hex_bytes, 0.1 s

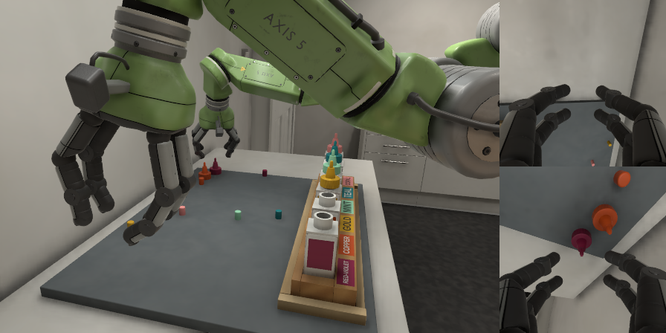R -96 269 984, -10 91 41, -98 -1 -21, 58, tips 18 -37 146, 18 37 146, -18 37 147, -18 -37 147. L -121 147 307, -25 97 -2, -95 -24 20, 33, tips 18 24 147, 18 -24 147, -18 -24 146, -18 24 147. Base. Camera 355, 0 31 95, 100 -2 0

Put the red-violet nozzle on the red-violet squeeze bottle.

80580280C80080080089E800800800800800800800800800800800800800800800800800800BC1800800800800800800800800800800800800800800800
